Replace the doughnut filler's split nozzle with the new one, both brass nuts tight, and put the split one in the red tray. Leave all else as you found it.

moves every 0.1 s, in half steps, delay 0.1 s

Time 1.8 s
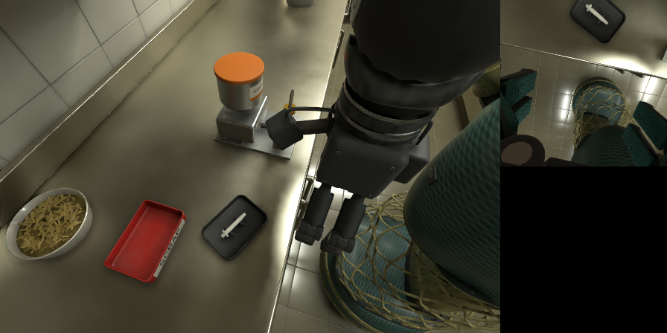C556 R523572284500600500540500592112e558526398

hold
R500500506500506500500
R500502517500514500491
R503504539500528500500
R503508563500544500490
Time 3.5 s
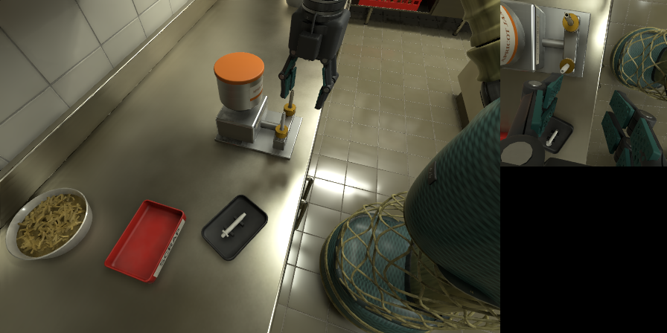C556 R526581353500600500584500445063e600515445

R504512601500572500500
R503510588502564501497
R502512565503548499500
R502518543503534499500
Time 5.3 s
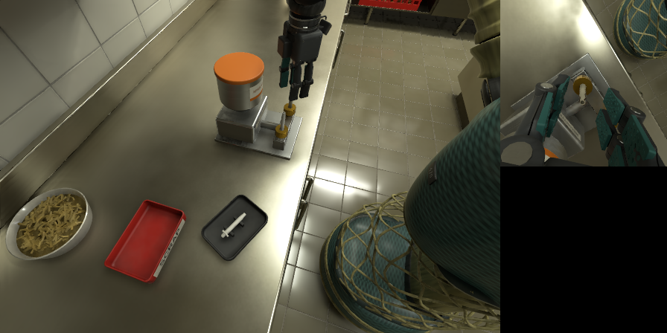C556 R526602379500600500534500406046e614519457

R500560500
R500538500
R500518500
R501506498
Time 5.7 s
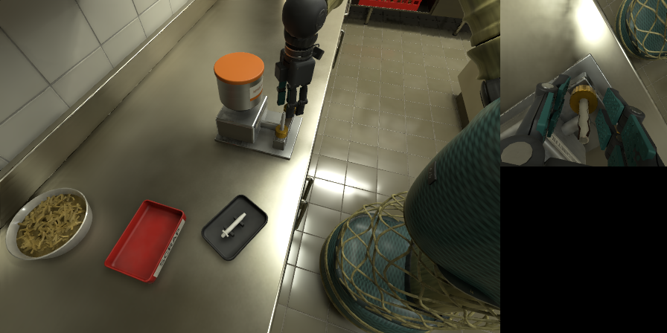C556 R526616379500600500534500406046e609523458

hold
R501498498500500500476
hold
R500500500
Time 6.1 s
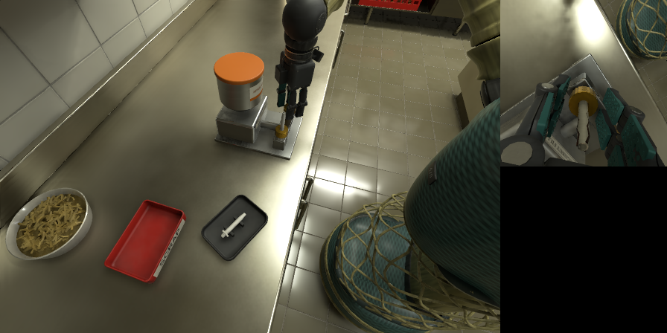C556 R526616378500600500534500406046e609523458

hold
hold
hold
R500500500500488500500
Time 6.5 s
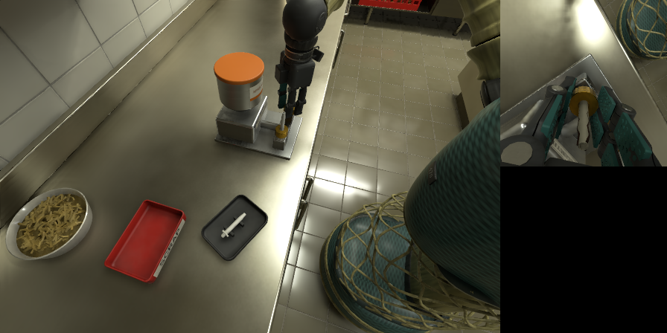C556 R526616379500600500534500406031e609523458

R500500500500470500500
R500500500500438500500
R500500500500408500500
R500500500500394500500
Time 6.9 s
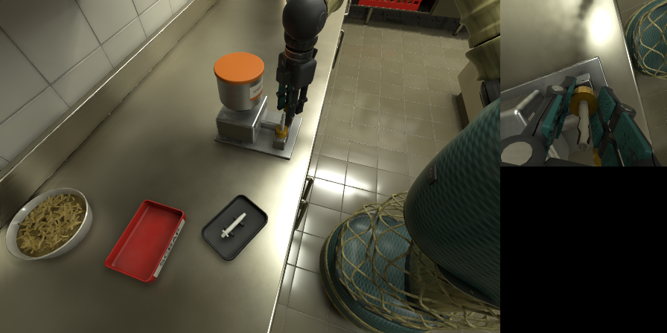C556 R526616379500600500563500422031e609526460

R500500500500392500500
R500500500500394500500
R502500501500394500500
R502500501502394501500e489544519
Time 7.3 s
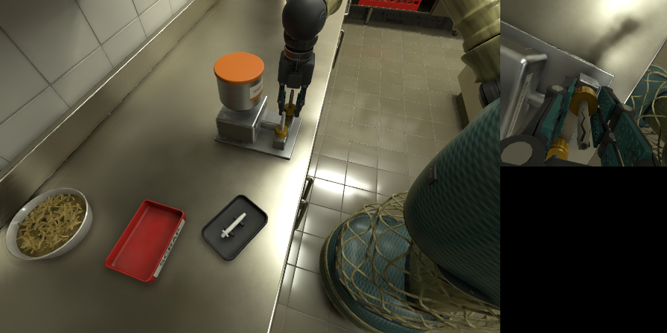C556 R526616378500600500600500491031e606535465

R502500501502394501500
R502500501500394500500
R502500501500396500500
R502500501500396500500
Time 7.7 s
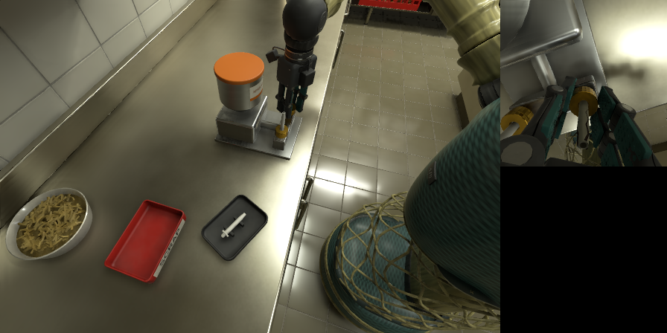C556 R526616378500600500576500565031e604544469

R502500501500394500500
R502500501500394500500
R502500501502394501500e490536511
R502500501502394501500
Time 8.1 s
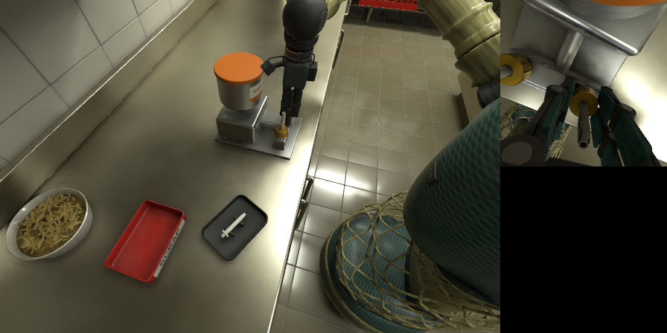C556 R526616378500600500497500600031e602553472

R504500501503394499500
R504500501503410499500
R504500501502452501500
R504500501500486500500
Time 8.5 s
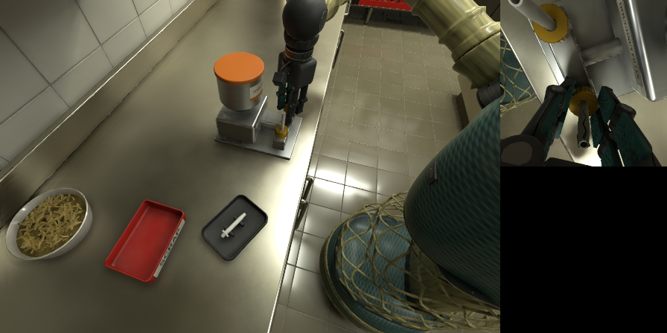C556 R526616378500600500442500581031e601557473

hold
hold
R500500500500500500500
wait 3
R502500501501514498511
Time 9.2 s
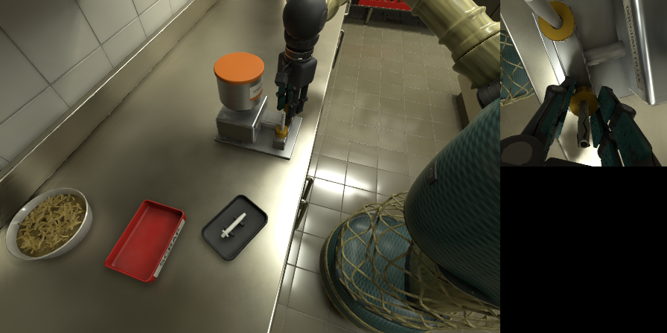C556 R526616378500600499440500580031e601558473

R504500501503530499500
R502500501500562500500
R501500498500590500500
R500500500500604500500
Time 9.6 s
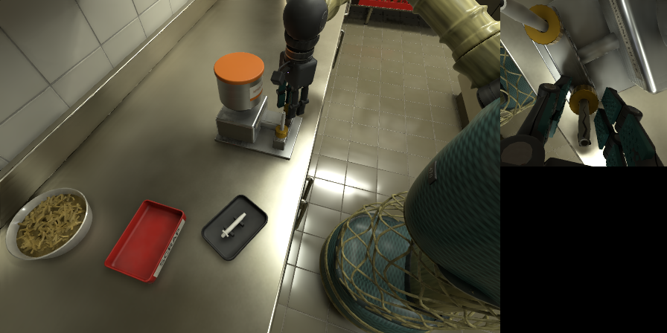C556 R526616379500600500470500595042e602554472

R499498497500606500500e507472492
R501498498500606500500
R500500500500604500500
R500498500499604502500
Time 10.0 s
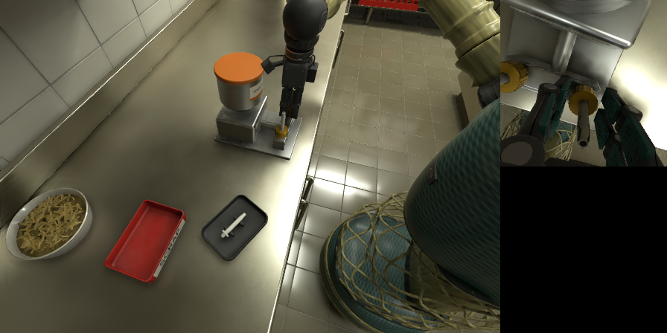C556 R526616379500600500538500593042e603549471

R501498498499606502500
R501500498500606500500
R498500499500606500500e507470487
R500498500500606500500
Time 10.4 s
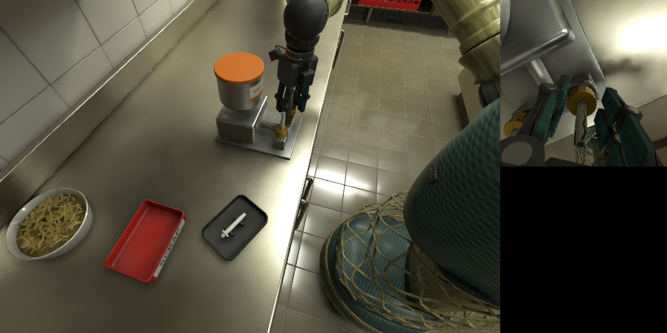C556 R526616379500600500592500538042e605541468

R500498500498604499500
R501500498500604500500
R501500498500606500500
R501498498499606502500
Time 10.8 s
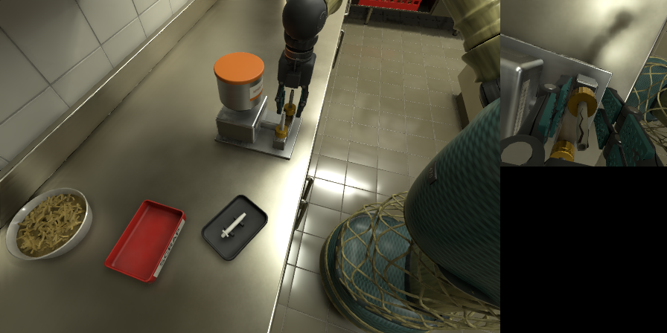C556 R526616379501600500592500461042e607533464

R500498500499608502500
R500498500500588500480
R499498497500536500500
R500500500500478500500
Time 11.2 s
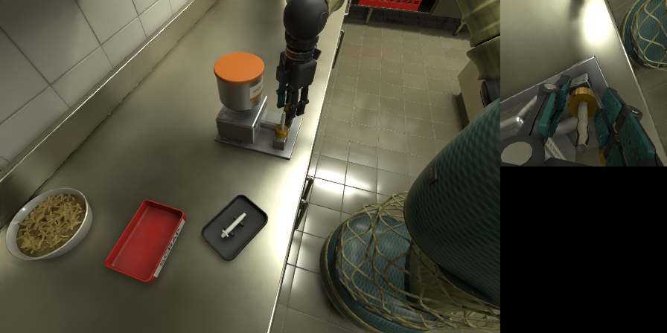C556 R526616379500600500538500407042e609524458

R502502501500428500500
R500500500500400500500
R498498499500394500500
R501500498501394498500
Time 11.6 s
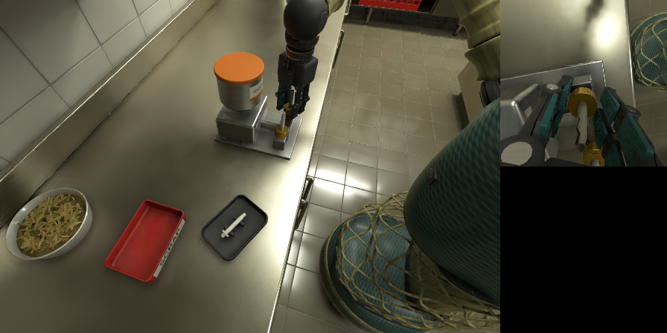C556 R526616379500600500575500434032e608529462

R501500498501394498500
R503500499500394500500e488546521
R503500499500394500500
R503500499500394500500
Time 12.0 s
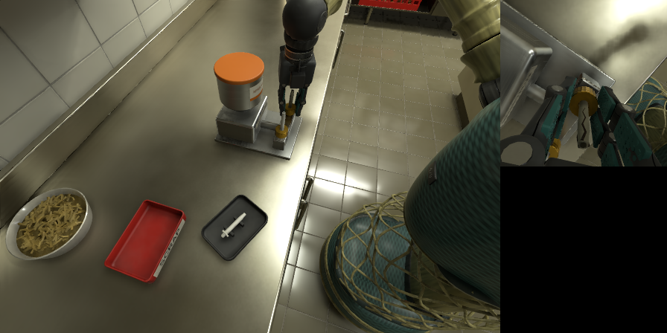C556 R526616378500600500600500507031e606538466

R503500499500394500500
R503500499500394500500
R503500499500394500500
R503500499500394500500e490536511
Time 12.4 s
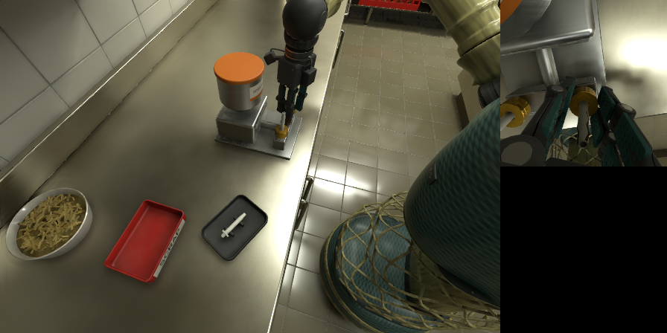C556 R526616378500600500565500576031e604546470

R503500499502394501500
R503500499502396501500
R502500501501396498500
R502500501501394498500e489534507
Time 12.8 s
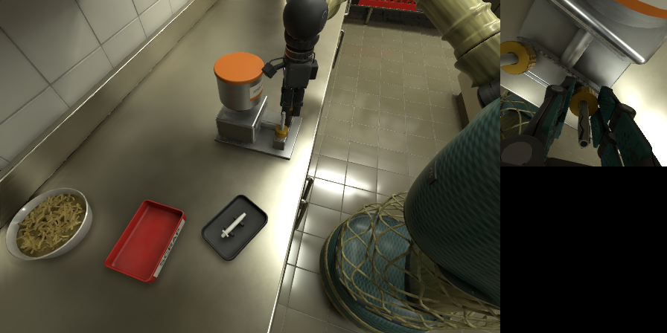C556 R526616378499600500491500600031e602553472

R502500501503422499500
R502500501502464501500
hold
hold
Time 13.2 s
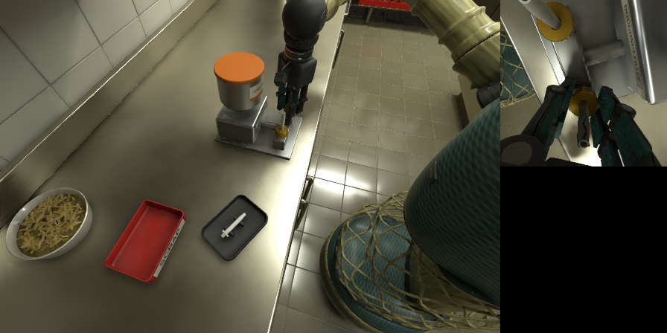C556 R526616378500600500440500580031e601558473

R500500500500500500500
hold
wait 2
R502500501500514500511
R502500501500530500500
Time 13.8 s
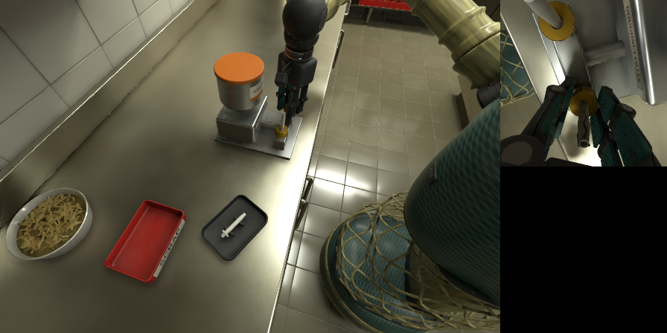C556 R526616378500600500440500580031e601558473

R502500501500562500500
R501498498500590500500
R501498498500602500500
R501498498500606500500e505472491
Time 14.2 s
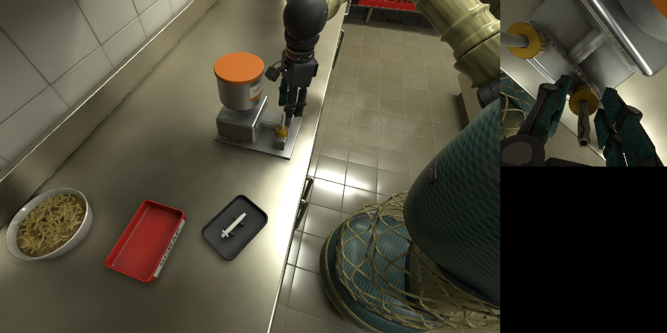C556 R526616378500600500488500599042e602554472

R500500500500606500500
R500500500500606500500
R501498498500606500500
R499498497500606500500
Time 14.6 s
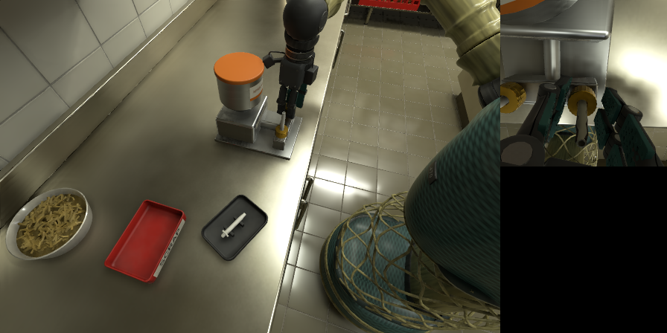C556 R526616379500600500563500578042e603547470

R498500499500604500500
R500500500497604501500
R502498501499606502500
R500498500500606500500e510468484
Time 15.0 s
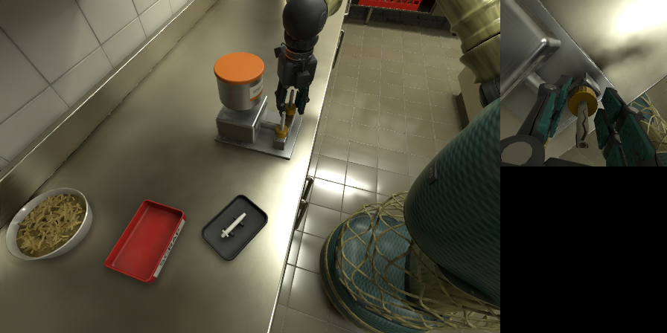C556 R526616379500600500600500510042e605539467

R499498497500606500500
R500500500500604500500
R503498499500606500500
R501498498500608500500
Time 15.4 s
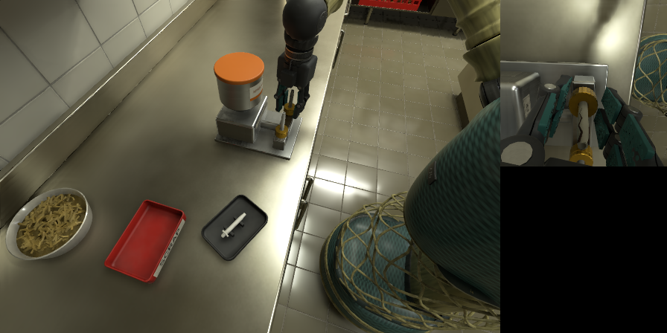C556 R526616379500600500577500436042e607531463

R498500499499588502480
R500500500499536502500
R502498501500478500500
R502498501501428498500
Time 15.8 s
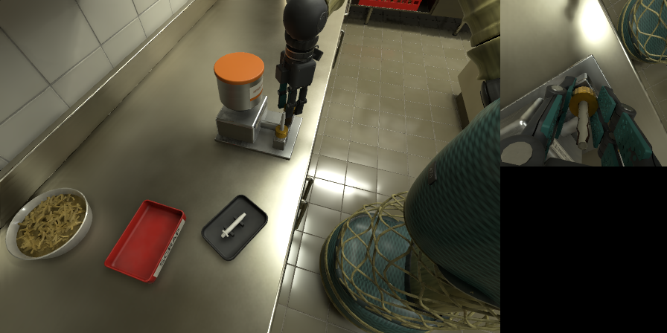C556 R526616379500600500541500409031e609524458

R502498501500398500500
R503498499500392500500
R503498499500392500500
R503498499500392500500
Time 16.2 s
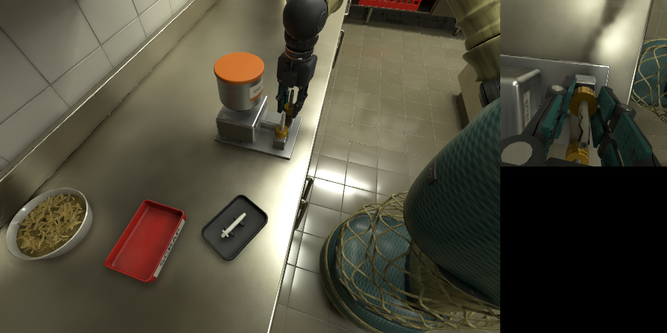C556 R526616379500600500591500458031e608531463

R503498499500392500500
R503498499502394501500e487544519
R503498499502394501500
R503498499501392498500
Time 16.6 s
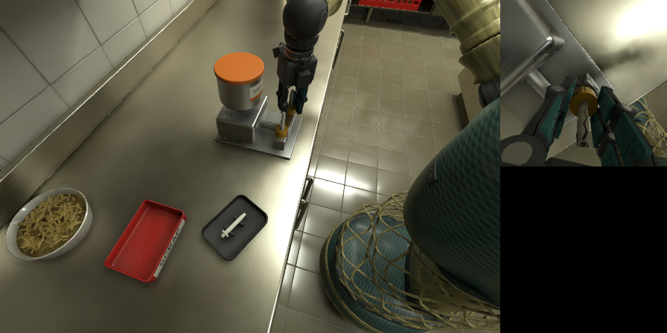C556 R526616378499600500590500544031e605542468

R503498499501392498500
R503498499501394498500
R503498499501394498500
R503498499501392498500
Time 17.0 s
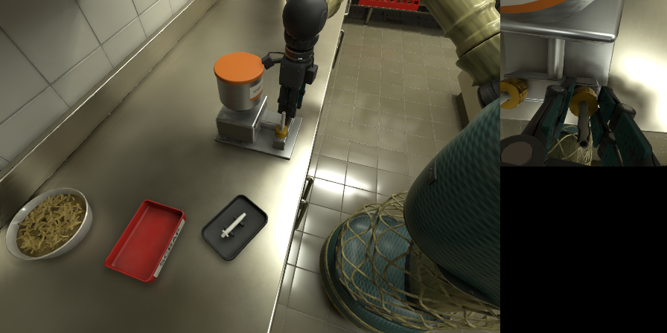C556 R526616378500600500541500591031e603548470

R503498499500392500500
R503498499500394500500e490536509
R502498501502394501500
R502498501502420501500
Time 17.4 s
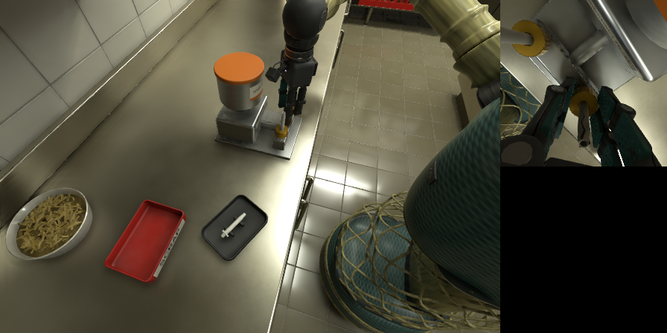C556 R526616378500600500463500593031e601555472

R502500501500462500500
hold
hold
R500500500
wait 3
R502500501500512500511
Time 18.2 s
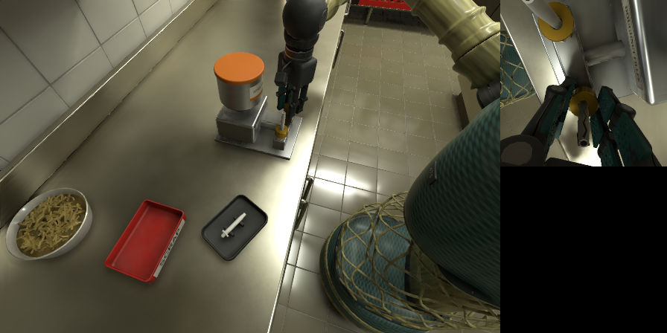C556 R526616378500600499440500580031e601558473

R502500501502530501500
R502500501501560498500
R501498498500588500500
R501498498500602500500
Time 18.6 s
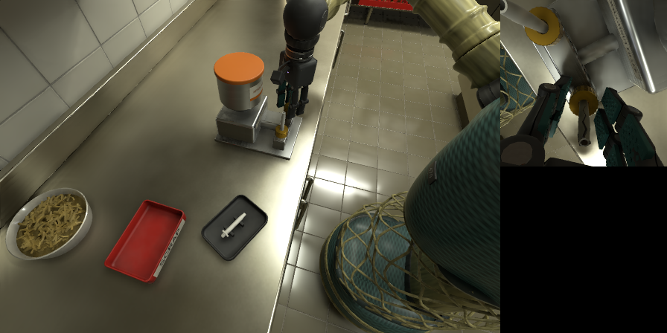C556 R526616379500600500461500592042e601555472

R501498498500606500500
R500498500500606500500e509472493
R500500500500606500500
R500500500500606500500
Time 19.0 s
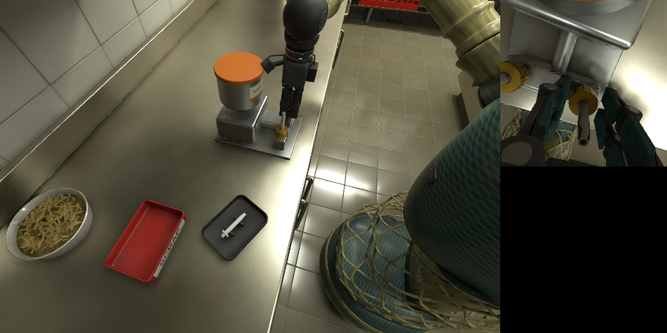C556 R526616378500600500537500593042e603548470

R501498498499606502500
R501498498500606500500
R500498500500604500500
R500500500500604500500e510470489
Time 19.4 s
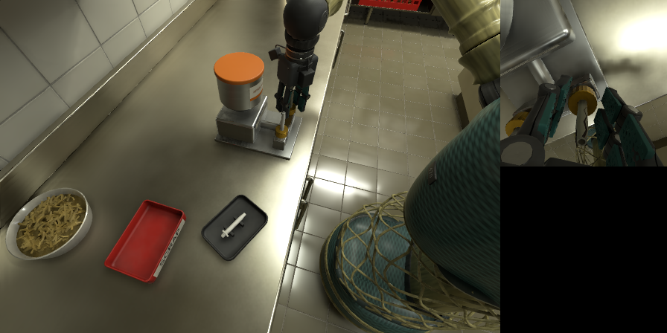C556 R526616378500600500592500538042e605540467

R501500498499606502500
R500500500499606502500
R500498500500604500500
R501498498498606499500
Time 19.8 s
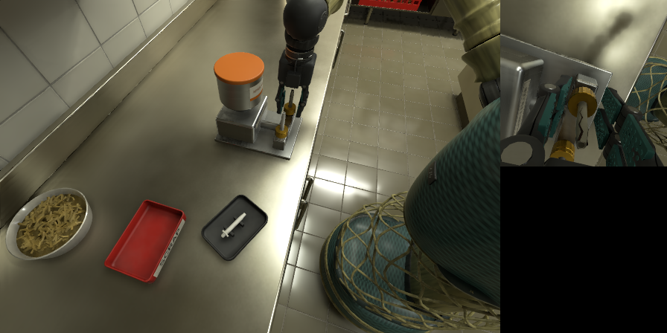C556 R526616379500600500592500461042e607533464

R500498500500608500500
R500498500500588500480
R499498497500536500500
R500500500500478500500
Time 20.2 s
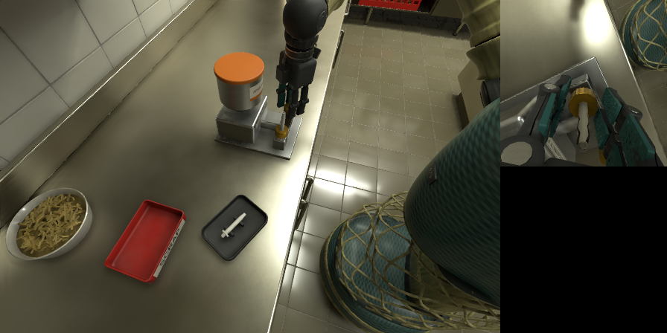C556 R526616379500600500541500409040e609524458

R502500501500428500500
R502500501500400500500
R502500501500390500500
R503500499500390500500
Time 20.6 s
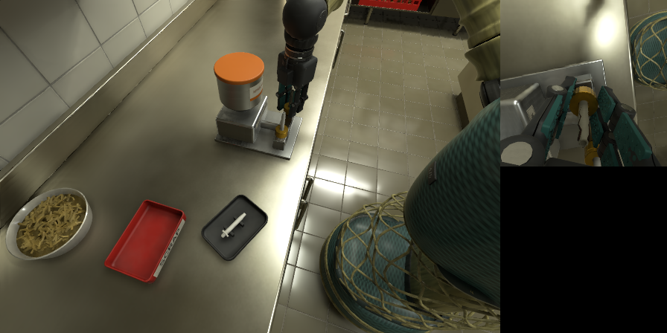C556 R526615379500600500574500433031e608529462

R503500499500392500500
R503500499500394500500
R503500499500392500500
R503500499500392500500e487544519
